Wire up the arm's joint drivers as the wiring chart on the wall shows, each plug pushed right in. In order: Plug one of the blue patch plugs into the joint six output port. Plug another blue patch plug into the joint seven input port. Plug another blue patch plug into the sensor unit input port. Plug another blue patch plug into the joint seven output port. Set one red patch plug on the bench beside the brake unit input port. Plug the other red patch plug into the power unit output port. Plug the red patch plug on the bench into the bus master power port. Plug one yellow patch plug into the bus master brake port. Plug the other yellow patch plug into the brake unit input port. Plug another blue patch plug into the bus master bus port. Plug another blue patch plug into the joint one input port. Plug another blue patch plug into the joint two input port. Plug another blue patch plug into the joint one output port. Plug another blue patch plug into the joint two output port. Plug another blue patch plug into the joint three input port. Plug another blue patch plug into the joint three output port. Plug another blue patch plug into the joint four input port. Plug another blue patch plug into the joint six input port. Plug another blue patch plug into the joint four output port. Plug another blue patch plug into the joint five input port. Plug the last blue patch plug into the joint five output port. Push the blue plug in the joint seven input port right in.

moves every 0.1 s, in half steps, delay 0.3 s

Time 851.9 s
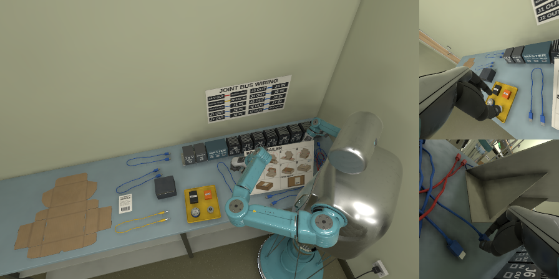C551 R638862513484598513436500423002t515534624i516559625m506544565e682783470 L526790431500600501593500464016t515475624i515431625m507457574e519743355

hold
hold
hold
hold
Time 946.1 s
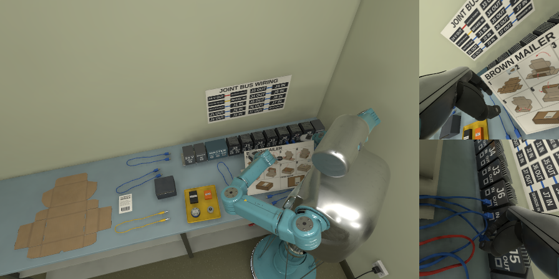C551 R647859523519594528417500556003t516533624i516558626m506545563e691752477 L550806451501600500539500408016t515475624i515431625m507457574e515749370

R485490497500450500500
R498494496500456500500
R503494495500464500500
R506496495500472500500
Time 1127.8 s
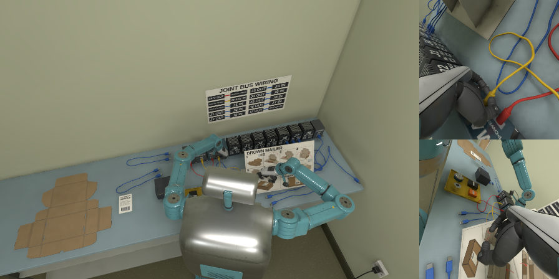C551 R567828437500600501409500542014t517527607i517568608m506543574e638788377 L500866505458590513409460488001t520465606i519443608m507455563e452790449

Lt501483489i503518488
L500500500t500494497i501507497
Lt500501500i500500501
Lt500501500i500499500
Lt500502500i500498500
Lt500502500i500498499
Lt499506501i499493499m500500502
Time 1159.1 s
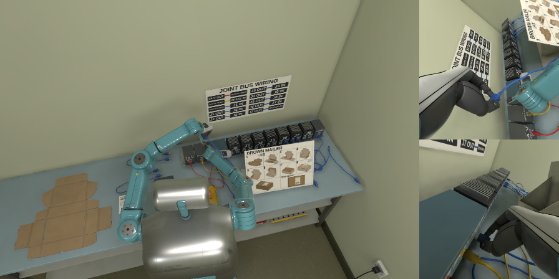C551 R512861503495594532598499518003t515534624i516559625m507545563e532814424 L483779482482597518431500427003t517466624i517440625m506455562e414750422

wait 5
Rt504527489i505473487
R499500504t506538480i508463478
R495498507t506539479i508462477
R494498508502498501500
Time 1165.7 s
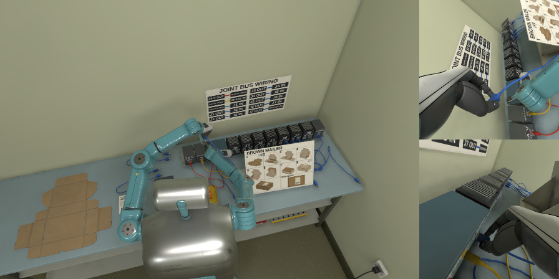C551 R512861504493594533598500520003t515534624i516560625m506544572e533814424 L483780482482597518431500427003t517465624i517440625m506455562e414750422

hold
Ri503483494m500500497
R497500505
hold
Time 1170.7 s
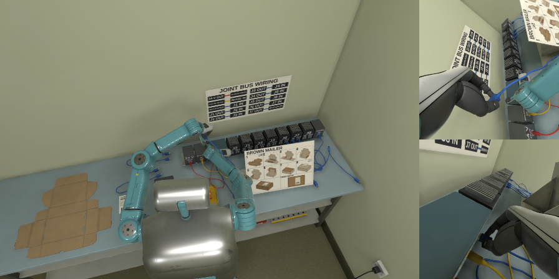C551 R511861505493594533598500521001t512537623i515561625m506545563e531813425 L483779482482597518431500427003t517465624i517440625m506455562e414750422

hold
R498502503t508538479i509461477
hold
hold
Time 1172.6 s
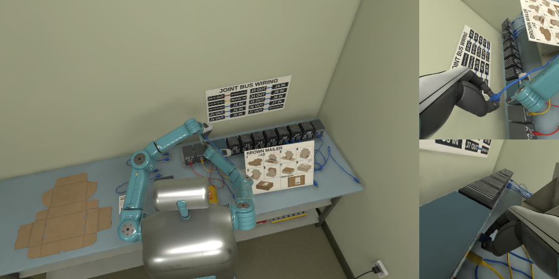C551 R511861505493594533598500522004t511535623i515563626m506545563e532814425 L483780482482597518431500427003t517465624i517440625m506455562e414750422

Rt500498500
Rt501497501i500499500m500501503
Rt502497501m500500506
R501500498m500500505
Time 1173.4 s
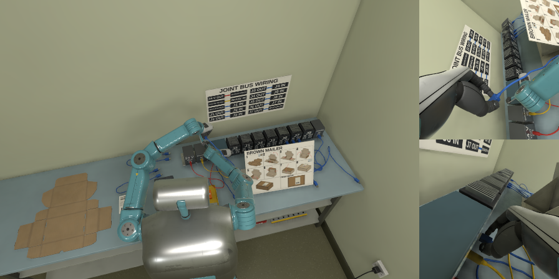C551 R511861505493594533598500522011t514529624i515565626m507545568e532814425 L483780482482597518431500427003t517465624i517440625m506455562e414750422

hold
hold
Rm500500502
hold
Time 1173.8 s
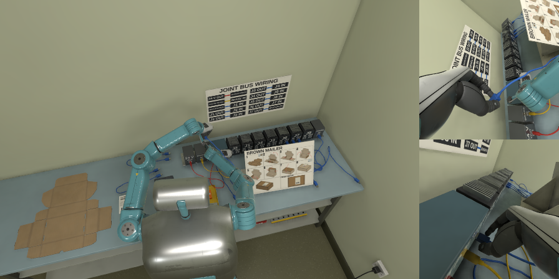C551 R512861504493594533598500522010t514529625i515565626m507545571e533814424 L483780482482597518431500427003t518466624i517440625m506455562e414750422

hold
Rm500499501
hold
Ri500498500 Lt500484494
Rt500504500i500494500
hold
Rt500504500i500494500
Rt500504500i500498499
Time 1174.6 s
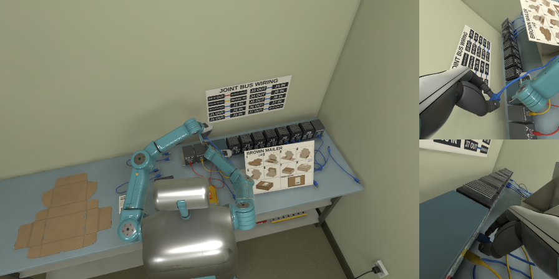C551 R512861504493594533598500522009t515529624i515564626m507543574e533814424 L483780482482597518431500427003t518466624i517440625m506455562e414750422

Rt500504499i501493498m500500499
R500500500t501511496i502487495m500500497
Rt502517494i503481493
Rm500500497
R499498502t502517494i503482493m500500497
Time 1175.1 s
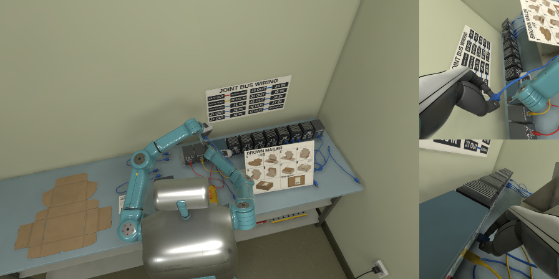C551 R512861504493594533598500522004t515532625i515560626m507543574e533814424 L483780482482597518431500427003t517465624i517440625m506455562e414750422

R498498503500502500500m500500497
R495498504m500500497
R494496505502500501500
Rm500500497
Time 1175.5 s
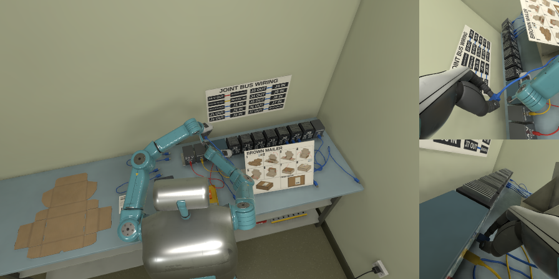C551 R512861504493594533598500521003t515533624i516558625m507544570e533814424 L483780482482597518431500427003t517465624i517440625m506455562e414750422

hold
hold
Rm500500497
hold
hold
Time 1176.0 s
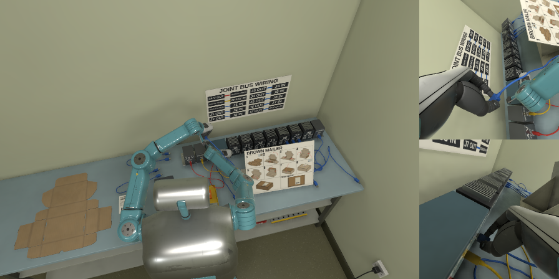C551 R512861504493594533598500520003t514534624i516559625m507544566e533814424 L483780482482597518431500427003t517465624i517440625m506455562e414750422

Rm500501498
hold
hold
hold
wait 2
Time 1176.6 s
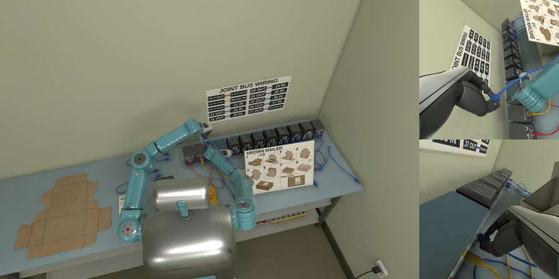C551 R512861504493594533598500520003t515534624i516559625m507545563e533814424 L483780482482597518431500427003t517465624i517440625m506455562e414750422

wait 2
Rt504520493i504478491
Rt506533485i507466482m500500501
R496498502t507538480i509461477
Rt506539479i508460476
R495498507m499500500
R493498510
R491498513502498501500t507538479i509460475
R488498516503498502500
R487498518
R486498520
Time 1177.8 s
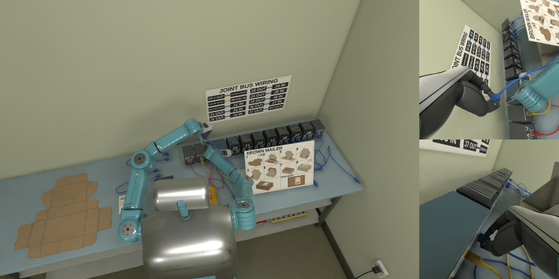C551 R511861504493594533598500520001t514535623i516559626m506545563e532814425 L483779482482597518431500427003t517465624i517440625m506455562e414750422

R486498517503496502500
R488498514t509536480
R495500507502498501500
R502502501500500500500
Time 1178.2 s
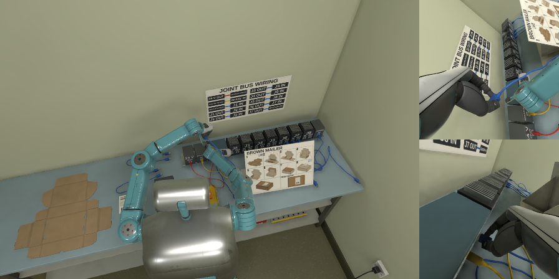C551 R511861505494594533598500520001t511536623i516560626m506545563e531813425 L484779482482597518431500427003t517465624i517440625m506455562e414750422

R500502500
hold
R499502502499498502500
hold
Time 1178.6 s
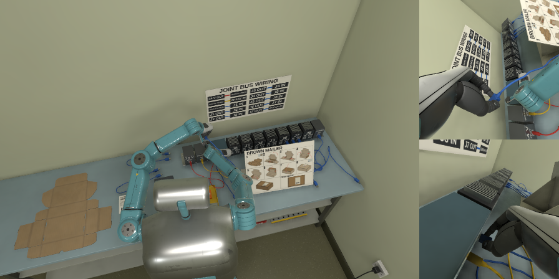C551 R511861505494594533598500520001t510537623i516560626m506545563e531813425 L483780482482597518431500427003t517465624i517440625m506455562e414750422

hold
hold
hold
hold
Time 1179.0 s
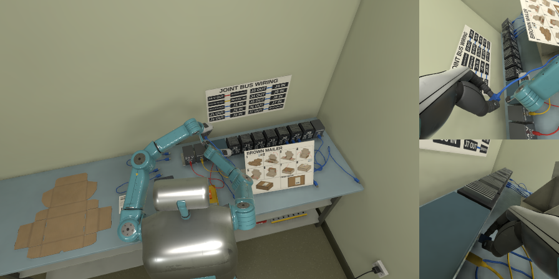C551 R512861505493594533598500520001t511536623i516560626m506545563e532814425 L483780482482597518431500427003t517465624i517440625m506455562e414750422

hold
hold
hold
Lt500484495i502516494
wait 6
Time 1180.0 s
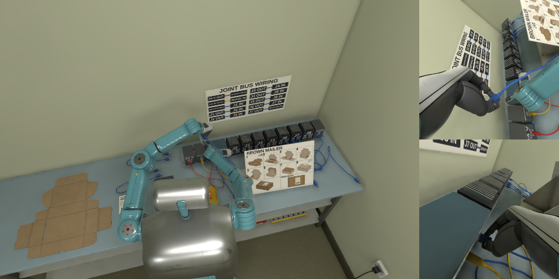C551 R512861505493594533598500520001t511536623i516560626m506545563e532814425 L483780482482597518431500427003t517466624i517440625m506455562e414750422

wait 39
Rt508537480
hold
hold
hold
hold
hold
hold
hold
hold
hold
hold
hold
hold
hold
hold
hold
hold
hold
hold
Lt502483494
hold
hold
hold
hold
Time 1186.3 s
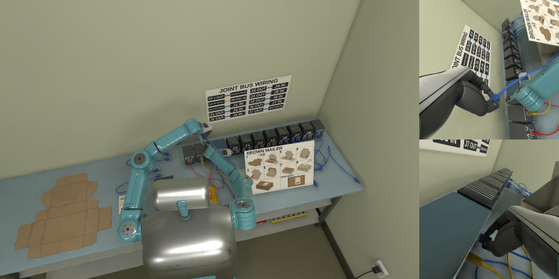C551 R512861505493594533598500520001t510537623i516560626m506545563e532814425 L483780482482597518431500427003t516466624i517440625m506455562e414750422

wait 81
Li501515495
hold
hold
hold
hold
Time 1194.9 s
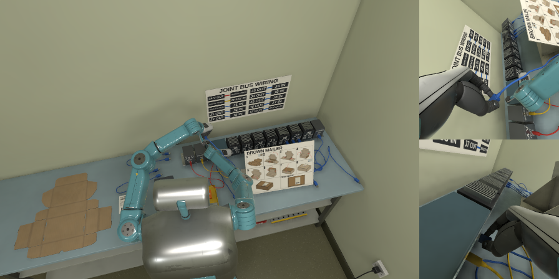C551 R512861505493594533598500520001t510537623i516560626m506545563e532814425 L483780482482597518431500427003t517465624i516440625m506455562e414750422

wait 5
Lt500484494i503516494
hold
hold
hold
hold
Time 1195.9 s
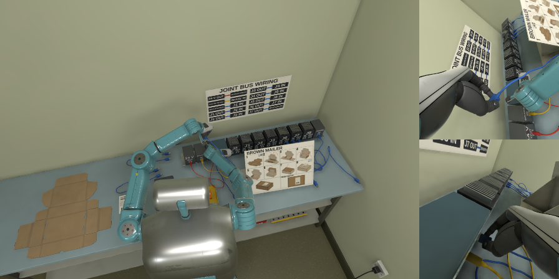C551 R512861505493594533598500520001t510537623i516560626m506545563e532814425 L483780482482597518431500427003t517465624i516440625m506455562e414750422

hold
hold
hold
hold
hold
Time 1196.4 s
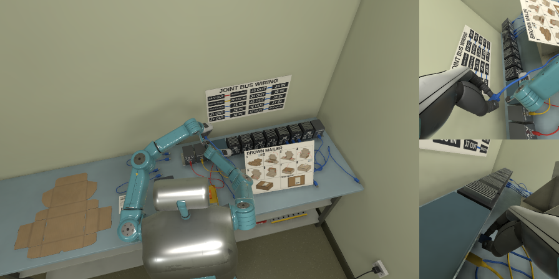C551 R512861505493594533598500520001t510537623i516560626m506545563e532814425 L483780482482597518431500427002t516465624i516440625m506455562e414750422

hold
hold
hold
hold
hold
hold
hold
hold
hold
hold
hold
hold
hold
hold
hold
hold
hold
hold
hold
hold
hold
hold
hold
hold
hold
hold
hold
hold
hold
Rt507537479i508459475
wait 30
Rt509537479
hold
hold
hold
hold
hold
hold
hold
hold
hold
hold
hold
hold
hold
Rt505524490i504473488
Rt501504499i501495499
Rt500499500i500501500
Rt500499500i500501500
Rt500498499i499501499
Rt500498500i499502500
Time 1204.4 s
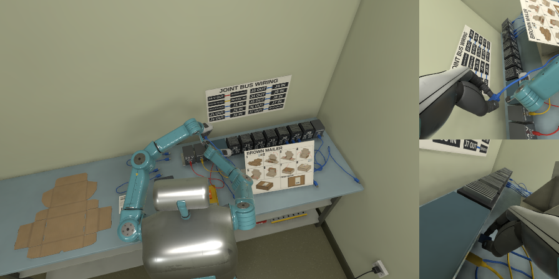C551 R512861505493594533598500520001t510536623i517560626m506545563e532814425 L483780482482597518431500427002t516465624i516440625m506455562e414750422

Rt502492500i499506499m500500502
Rt503493501m500497504
R500500500t504494501i500503499m500499507
Rt503498501m500500504
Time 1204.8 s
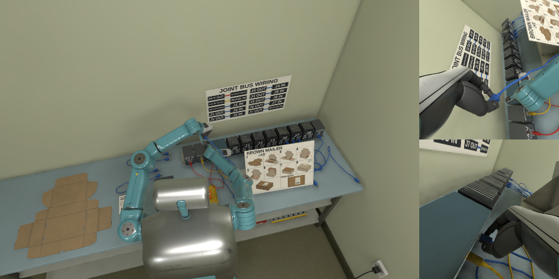C551 R511861506493594533598500520005t510533623i516563626m506545563e532814425 L483780482482597518431500427002t516465624i516440625m506455562e414750422

R500498500m500500503
R501492498m500500502
R501484496m500500502
R502474494500498500500m500500502 L497502500
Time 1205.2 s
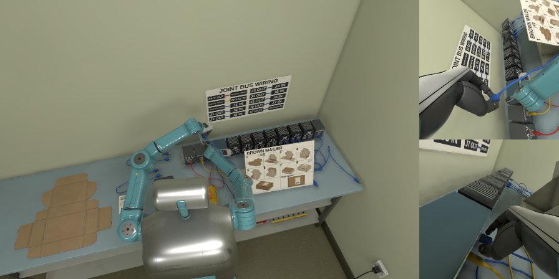C551 R511861506493594533598500521014t514526624i516568625m506543569e532814425 L483780482482597518431500427002t516465624i516440625m506455562e414750422

R500460493498494499500m500500502 L489506502e490492500
R496442495497486498500m500500502e526480508 L475514504
R494426498492476497500m500500502 L455524508500502500500
R488410504490464497500 L433538511
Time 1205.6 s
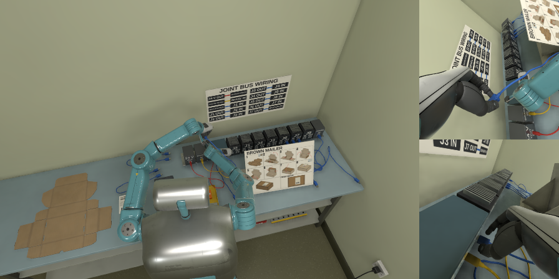C551 R511858505492594533598500521014t514527624i516568625m506543571e533813425 L483780482482597518431500427002t516465624i516440625m506455562e413750422

R484400508488454496500m500501502 L418548516500502500500
R483392510486448492500 L408554516500504500500
R480390511487444491500e517436524 L402556517t502485494i503517493
R479388512488444489500e513430524 L400556517497502500500
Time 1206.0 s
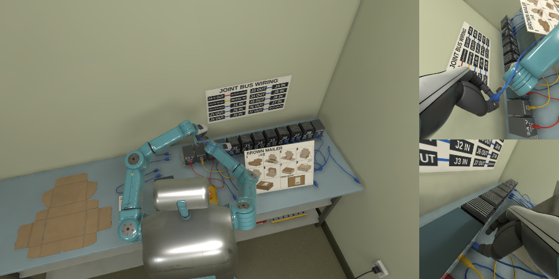C551 R510843504489596527593500538014t514527624i516568625m506543573e539808427 L474785484482597518431500428002t516465624i516440625m506455562e404752423

R481386513490444490500 L397560518499502502500t500487496i503519493
R479392512489444487500 L402558517500504500500t500492497i501509497
R480394511492448487500 L407554517t498508503i498491503m500501506e437532478
R480406508494454488500 L416546514500502500500t498503503i498496503m500501512e449522479
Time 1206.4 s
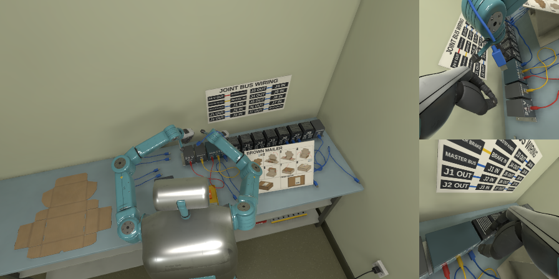C551 R506819506488598513570500571014t514527624i516568625m506544574e543795432 L454796487482597518429500429000t518458621i518447622m506455562e386760421

R484424506496462492500 L434538510i499498502
R489448505497472493500 L455526508500502500500t499498501
R495470504498484496500 L472516505t499495500i500505500
R499488502 L488506504i500504500
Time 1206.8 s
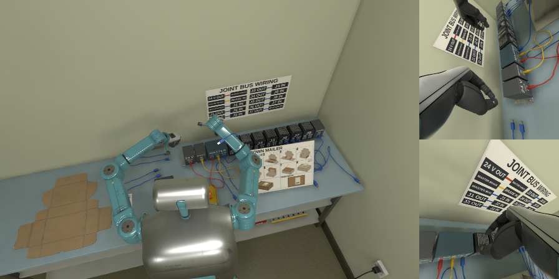C551 R502797508494600502539500592014t514527624i516568625m506544574e541781436 L434808490483597519428500431000t516462623i516443625m507456568e372767417

Li501505500
Lt501493498i501507498m500500499
R500500500500500500500 L500500500m500500497
Lt501494498i501505498
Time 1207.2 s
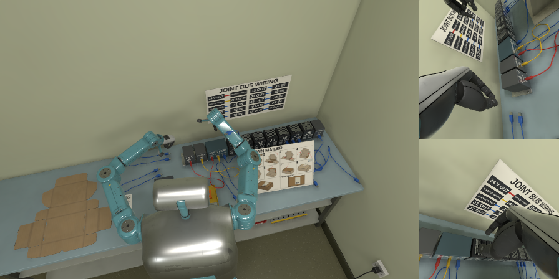C551 R500789508497600500525501597014t514527624i516568625m506544574e539775437 L427812492483597519427501431000t515459625i516446626m506456574e368769415

Lm500500497
Lm500500497
Lm500500497
Li500504499
